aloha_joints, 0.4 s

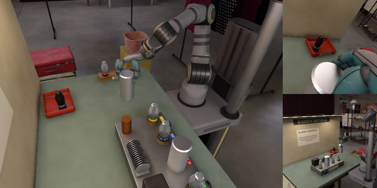R joints -64 -27 -36 119 -54 65 98, 428 39 211, 24 21 -95, 67 -74 0, 51, tips 13 9 105, 18 72 105, 3 72 105. Torso joints 470. Base. Camera 605 622 618, -30 -72 -62, -94 35 4
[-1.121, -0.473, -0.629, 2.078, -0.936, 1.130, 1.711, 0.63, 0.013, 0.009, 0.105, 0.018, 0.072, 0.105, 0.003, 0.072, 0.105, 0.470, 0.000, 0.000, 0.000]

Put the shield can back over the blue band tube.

[-1.260, -0.454, -0.528, 1.819, -0.815, 1.307, 1.507, 0.45, 0.016, 0.048, 0.092, 0.017, 0.044, 0.099, 0.003, 0.058, 0.102, 0.470, 0.000, 0.000, 0.000]
